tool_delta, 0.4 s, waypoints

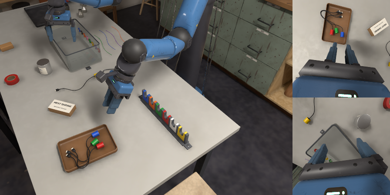R -387 572 937, -6 100 -7, -100 -7 -7, 94. L -127 595 530, -41 88 -22, -48 0 88, 29. Base. Camera 733, 0 72 70, 100 0 0

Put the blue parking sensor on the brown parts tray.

R500500500 L496500477500501500500 B500500500
